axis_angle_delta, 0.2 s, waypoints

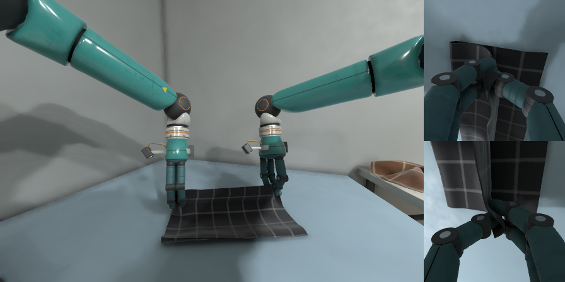R 538 -211 11, -27 -1 -96, 96 5 -27, 0, tips 0 0 143, 12 2 147, -12 3 147. L 520 47 9, -26 -1 -96, 96 3 -26, 0, tips 0 -2 143, 12 -6 148, -12 -5 147. Base. Head -5 8. Camera 194 -8 198, 99 -9 -14, -9 -100 0

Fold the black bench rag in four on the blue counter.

right position: 1.5 0.0 -1.6; rotation: -0.23 0.97 0.00 1.6; thumb: 0.0 2.3 -1.5; index: 0.0 -2.4 -1.4; middle: 0.0 -2.2 -1.3
left position: 1.3 0.0 -1.4; rotation: 0.09 1.00 0.00 1.5; thumb: 0.0 -2.3 -1.6; index: 0.0 2.7 -1.5; middle: 0.0 2.3 -1.4
